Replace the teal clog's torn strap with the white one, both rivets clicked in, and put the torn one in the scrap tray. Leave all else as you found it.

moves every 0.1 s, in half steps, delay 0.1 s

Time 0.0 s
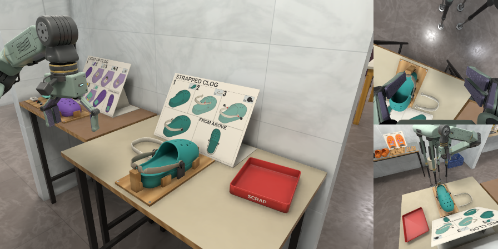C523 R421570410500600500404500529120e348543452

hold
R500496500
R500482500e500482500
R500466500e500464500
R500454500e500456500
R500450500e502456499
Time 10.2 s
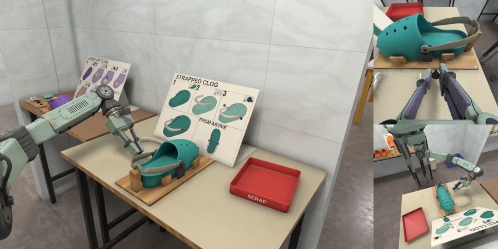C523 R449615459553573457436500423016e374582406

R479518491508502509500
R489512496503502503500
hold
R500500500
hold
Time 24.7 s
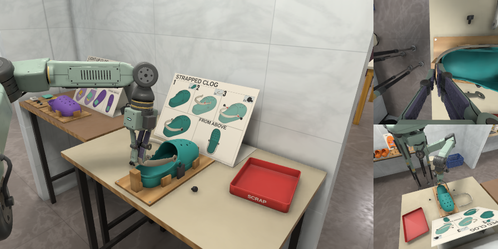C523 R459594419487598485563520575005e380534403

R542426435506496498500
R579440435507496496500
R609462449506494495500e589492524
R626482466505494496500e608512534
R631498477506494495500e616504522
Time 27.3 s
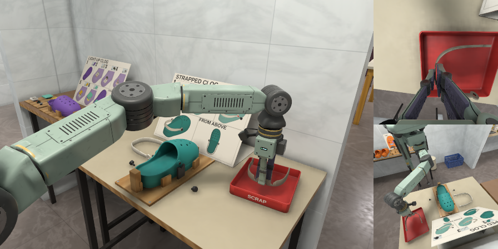C523 R554612413500600501550499586004e465550397

R500536500
R500528500
R500520500
hold
R500502500
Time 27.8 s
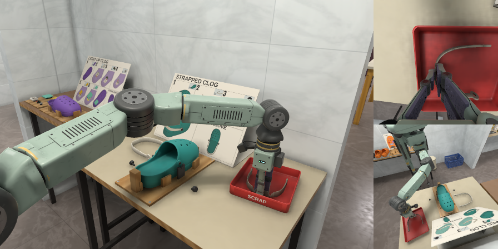C523 R554622413500600501550499586004e465555398

hold
hold
R500500500500500500514
hold
hold
hold
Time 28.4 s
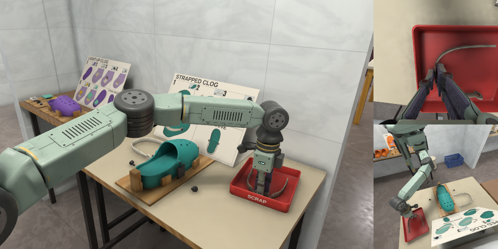C523 R554622413500600501550499586014e465555398

hold
hold
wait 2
R500476500
R498450501500502500508
R492434507502506499500
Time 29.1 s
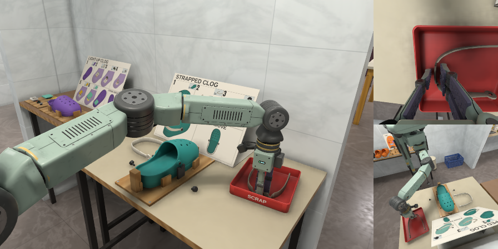C523 R554619413500600501551499586020e464552398

R482432513502510499500
R461426531506522498500
R439422549509534498500
R418432565510542497500
R410448570510542497500
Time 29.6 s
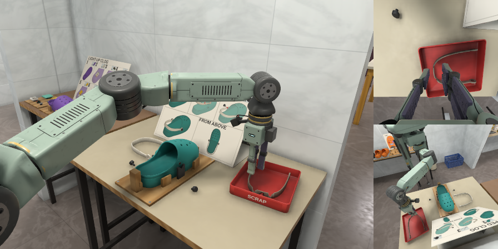C523 R543599421503600506567493574028e449541403

R403464578510542499500
R402472579508542501500
R399480579507542502500
R400484577508542503500
R399490579507542505500e418508512
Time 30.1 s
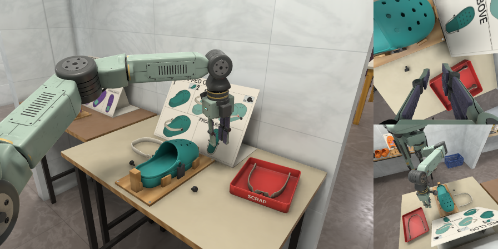C523 R517590442508599512590487541028e423537409

R397494580505542506500e424514510
R402500579504542505500
R402502579502542506500
R400506577501542507500
R396512578499542508500
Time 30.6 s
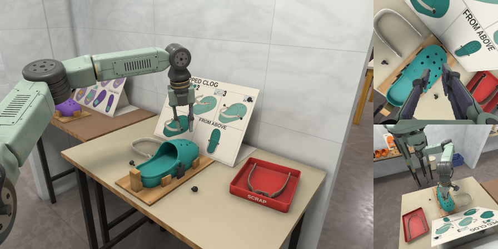C523 R489589464509599513600491501028e405541411

R400516577499542508500
R400522577498542510500
R402530576495542510500
R405536574494542508500
R408548571494544508500
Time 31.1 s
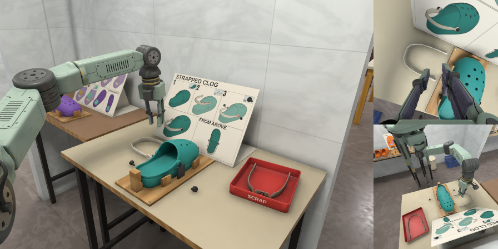C523 R464594483506600507594497467028e401546412

R417558563494542508500
R440564546495534507500
R459566532497526505500
R480554520498516504500
R494536508
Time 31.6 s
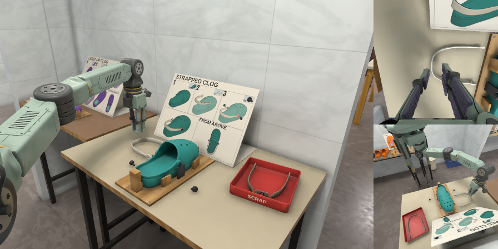C523 R443612498502600499577498436028e411558415

R500518503
R498506501
hold
hold
R500514500
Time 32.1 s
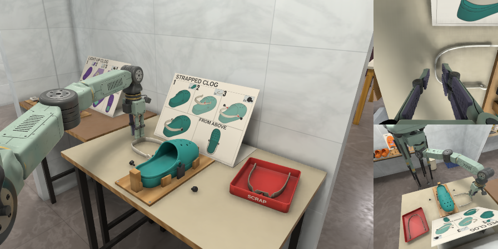C523 R443615499501600499576499435028e411559415

R500530500
R500536500
R502530499500498500500
R502524499
R501518502
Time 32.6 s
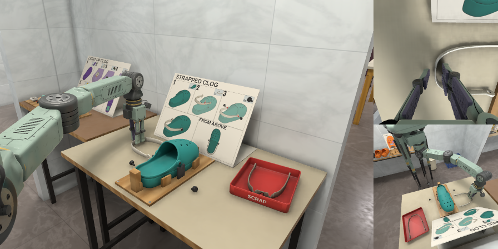C523 R443622499501600499577499436028e410563415

hold
hold
R502500499500500500482
hold
hold
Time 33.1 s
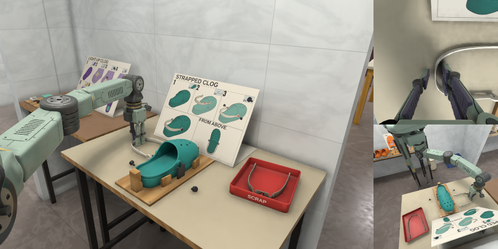C523 R443624499501600499577499436027e410563415

hold
hold
hold
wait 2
R499500498
R498500494 B503501500
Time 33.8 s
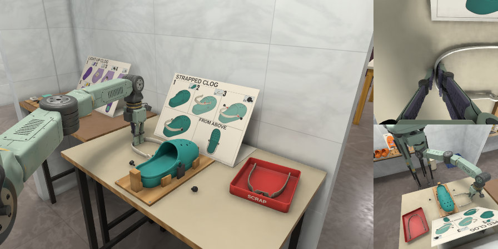C523 R443624499501600499577499436010e410563415

R497500487 B506501500
R496502483 B509501500
R496502477 B512501500
R495500475 B513501500
R495500475 B514501500
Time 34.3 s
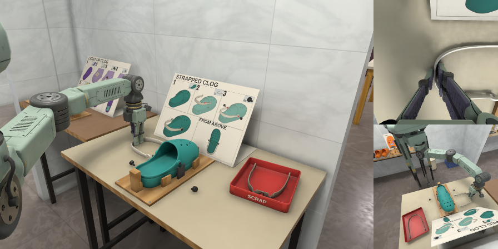C523 R443624499501600500577499436010e402562418

R495500473 B514501500
R496500474 B513501500
R495500478 B511501500
R496498483 B509501500
R497500487 B507501500
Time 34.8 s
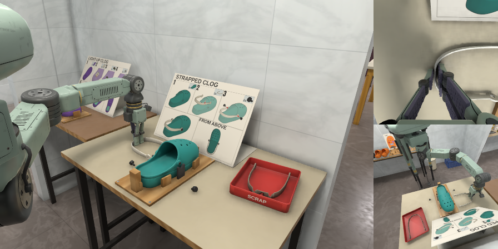C523 R443624499501600500577499436010e394561423

R498500491
hold
hold
hold
hold
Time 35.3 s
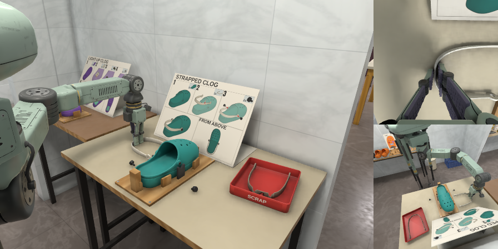C523 R443624499501600499577499436010e392561425

hold
hold
R498498501486500483500
R498498501473500468500
R497498503472500464500
R498494501475500468500
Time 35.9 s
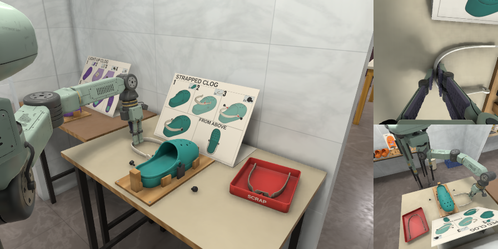C523 R443624499516598486575479438010e394564425

R500478500484500482500
R502462499495498494500
R501444492500490503500
R500428484500480506500
R505416469499468511500
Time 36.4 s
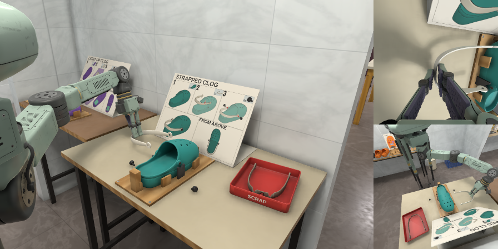C523 R443611498527594480577466446010e395561425

R511408454499456514500
R515412434498450513500
R516424418499448511500
R517440403499446511500
R521452398499448508500
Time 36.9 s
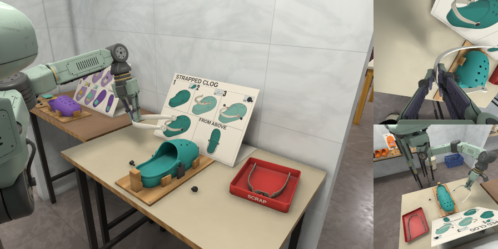C523 R446591481522597490596476482010e380549418

R522464394499448508500
R523474391500448506500
R523482388501446504500e459468459
R522492387500446503500e465500475
R523502385500446503500e473504481
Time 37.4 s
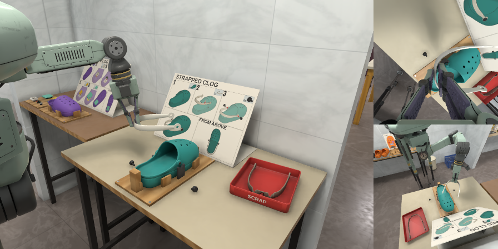C523 R452583451518598503594483531010e365536406

R524510390501448502500e483502486
R522522394503448500500e489502491
R520534404503452500500e496490493
R516546426502462499500e501498502
R511552451500474497500e503528516
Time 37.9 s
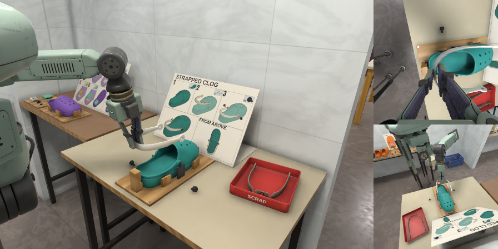C523 R457589423512598514570482569010e361535401

R508548472499486498500e504536520
R504536489
R500518497
hold
hold
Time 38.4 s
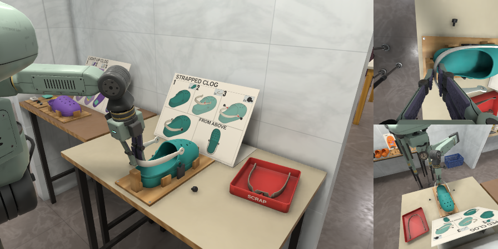C523 R459599418512598515563481575010e361540404

hold
R501506502494498505500
R501512502488498510500
R503514503488498510500
R501512502489500509500
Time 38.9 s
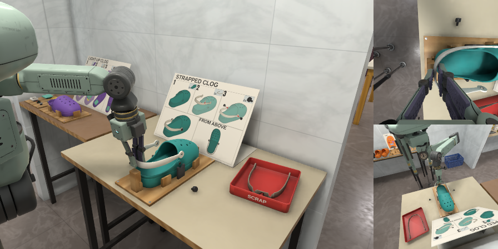C523 R459600418507599509563489577010e363539406

R500510500489500509500
R500510500491500508500
R501510502492500507500
R501508502492500507500
R500504500
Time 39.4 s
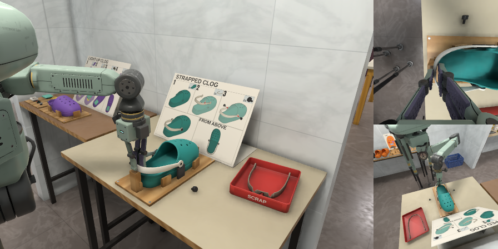C523 R459603419500600500563500578010e369540410

hold
hold
hold
hold
R500500500500500500514
hold
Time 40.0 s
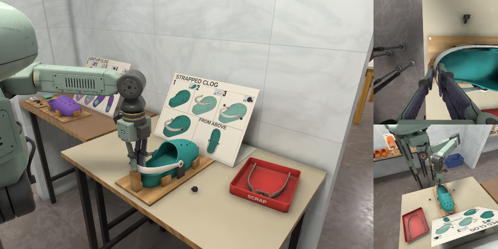C523 R459603419499600499563502578012e370540411

hold
hold
hold
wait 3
R503478500500500500507
R510456499501500502500
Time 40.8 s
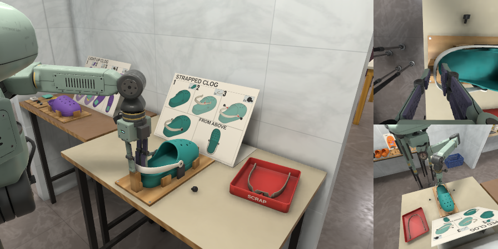C523 R459603419499600499563502578024e370539410

R542454493511502509500e557464517
R577464489520504517500e610472543
R603486485525504523500e654468547
R616504482529506528500e690458532
R619520482530506532500e702464511
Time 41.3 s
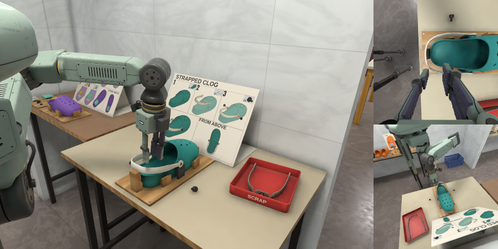C523 R474594417487599511565500576031e391532417

R618532484530506532500e703486494
R609548489530506529500e690510482
R593560492528504526500e665528472
R567568498522504523500e631530469
R535568507516504518500
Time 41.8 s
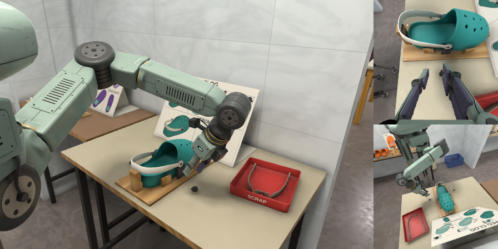C523 R504604413461584537568499573031e444530415

R509556511509502511500
R495540512
R495518510
R497506503
hold
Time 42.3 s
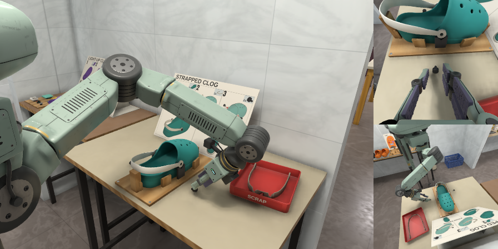C523 R508617415454577544570500572031e455537413

hold
R491512508500502500500
R483524514
R483526514
R489518512
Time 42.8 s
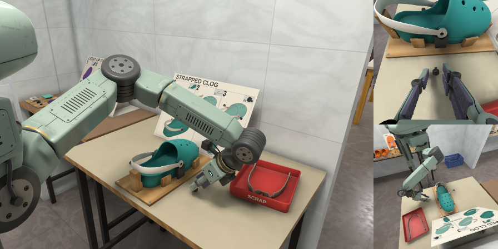C523 R506619416455577545570500571031e454538414

R494508505
hold
R500500500
R500500500500500500492
hold
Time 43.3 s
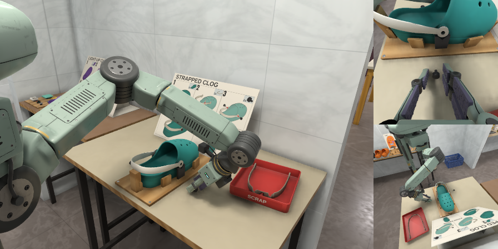C523 R504622418455577545570500571031e453538415

R500502503
hold
hold
R500502500501500502477
hold
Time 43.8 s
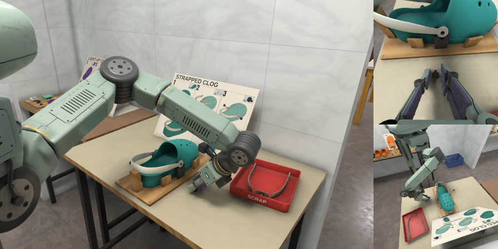C523 R504622418455577545570500571022e453539415

R499502498500500500500
hold
hold
hold
hold
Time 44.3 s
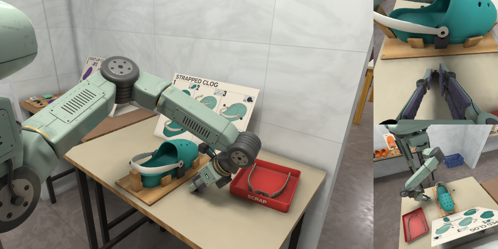C523 R504622418455577545570499571016e453539415

hold
R498480504504498505500
R496462511510496512500
R494458524522494526500
R490466532531492536500
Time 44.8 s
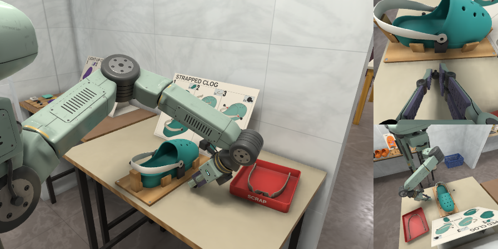C523 R504618419451573547569500572016e454537413

R490470535533494535500e559506465
R488476532529496531500e550494463
R484480527520496520500e529486472
R484490521509498508500
R488498513503500503500
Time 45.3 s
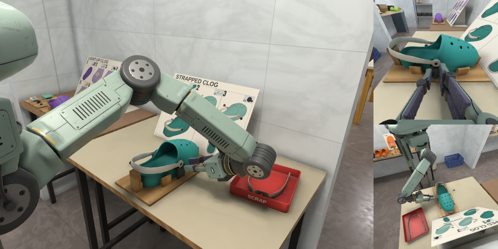C523 R501610427431543559565500576016e467536405

hold
hold
hold
R497500503499502498500
R491500508
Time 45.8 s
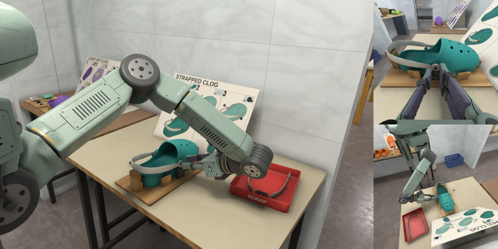C523 R499610429431542559565500576016e466536405

R488500510499502498500
R489500509
R489500509
R489502509
R491502508
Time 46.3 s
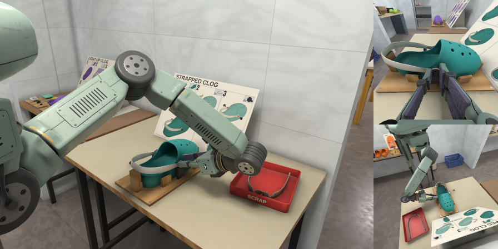C523 R496610432432543560566500575016e463534407

R491500505
R491500505
R492500507
hold
hold
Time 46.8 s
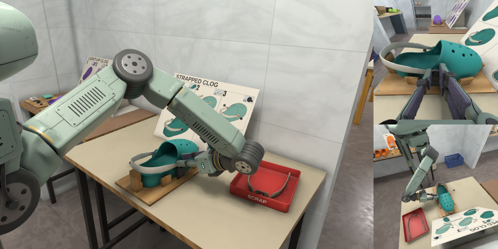C523 R495610433432543560566500575016e462533407

R498502501
R502502499
R505500496
R508500493
hold
R503500497
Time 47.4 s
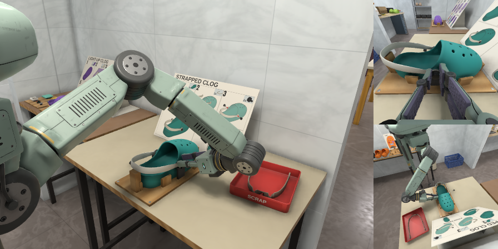C523 R496610432432543560566500575016e463534407

hold
hold
R502500499499500498515
R500500500
R500500500500500500500
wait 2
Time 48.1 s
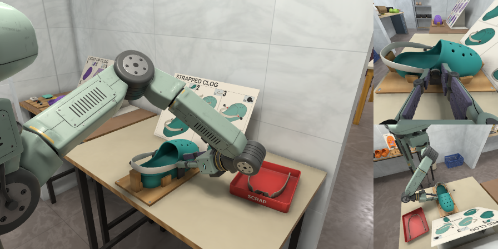C523 R496610432432543560566500575031e463534407

hold
hold
hold
R515488487
R528472474496502501500
R521452479480514501500
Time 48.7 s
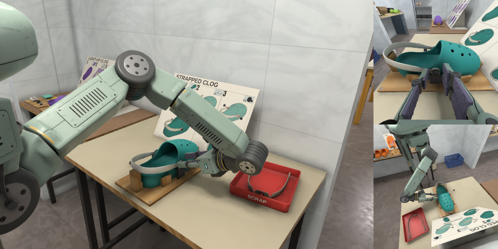C523 R499607429432543559566501575031e464533405

R500438494464528502500
R477436510452540502500e402428515
R462448520447548503500e372452536
R451462529447554503500e353480544
R442472534450558503500e340512550
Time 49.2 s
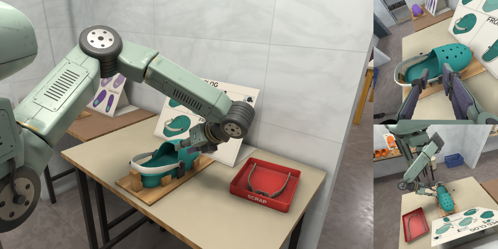C523 R494593431451565558586526544031e446520409

R439478536454560502500e337544550
R439484536457562502500e342542530
R439492536462566501500e349532505
R439496536464568502500e356534492
R439502536467568499500
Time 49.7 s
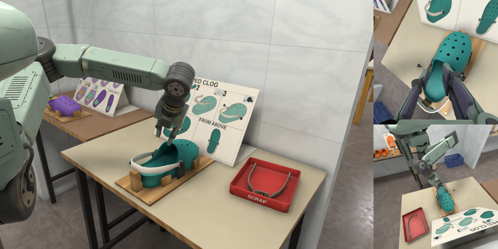C523 R478589440483586547592532476031e402527417

R439506536469570498500
R441508535472570495500
R441512532475572492500
R441516532477574488500e416572472
R444520533480572486500e437568475
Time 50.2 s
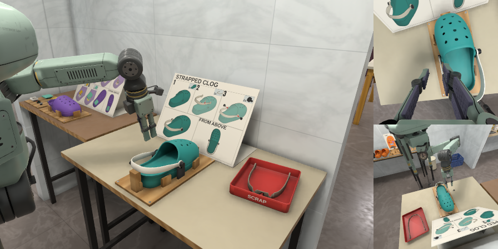C523 R461591450512596524555513418031e370543412

R445524531483572483500e453580482
R447530530484574482500
R451538526486572478500
R457544524488570474500
R463552518491568468500
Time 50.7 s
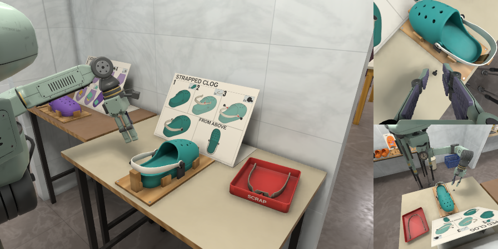C523 R445600458539591487484493401031e358570407

R474556512494564466500
R481558508495556467500
R490554503497544471500
R500546497497526481500
R508534493499510493500
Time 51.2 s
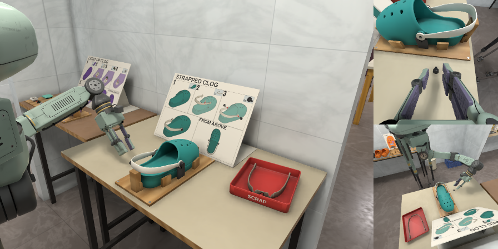C523 R441613460551578463443499418031e362585408

R506518495502504499500
hold
hold
hold
R507512496501498502500
R515524493
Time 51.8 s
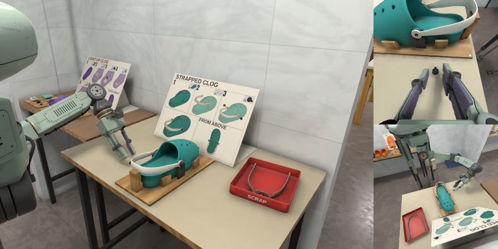C523 R442617459551577462440500420031e363589408

R513524491498498501500
R509516492500498500492
R506508495
R503504497500500500500
hold
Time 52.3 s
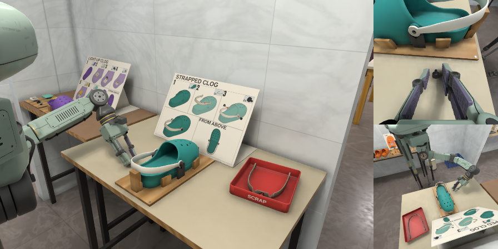C523 R445622458551577463442500419023e363591407

R500502500500500500477
hold
hold
hold
hold
